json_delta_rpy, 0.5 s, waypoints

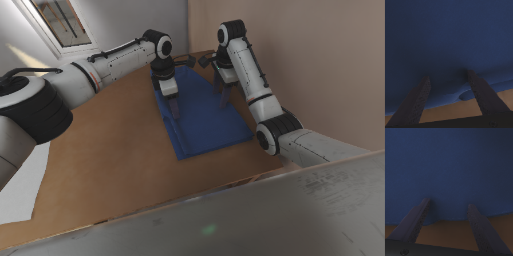R 564 -238 177, 0 0 -100, 100 3 0, 70. L 557 -51 179, 0 -8 -100, -100 -3 1, 69. Base. Head -14 57. Camera 138 -17 677, 52 -13 -84, -25 -97 0

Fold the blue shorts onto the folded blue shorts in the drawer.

{"right": {"position": {"x": -0.1, "y": -0.1, "z": -12.7}, "rotation": {"roll": 0.0, "pitch": -0.1, "yaw": 0.0}}, "left": {"position": {"x": 0.2, "y": 0.4, "z": -12.9}, "rotation": {"roll": 0.0, "pitch": -0.1, "yaw": 0.1}}, "base": {"forward": 0.1, "left": 0.0, "turn_left": 0.0}}
